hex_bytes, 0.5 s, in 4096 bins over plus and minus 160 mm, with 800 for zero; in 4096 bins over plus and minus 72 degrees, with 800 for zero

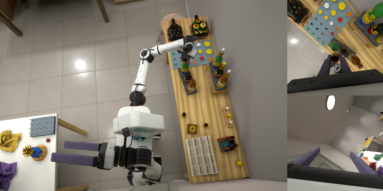R -329 671 61, -97 -24 8, -20 91 36, 128. L 166 1446 779, 0 100 0, 85 0 -53, 31. Base. Camera 1694, -10 94 33, 99 10 0

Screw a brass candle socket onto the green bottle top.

80080080080080080000082980381E8067FF7F3FE1800800800
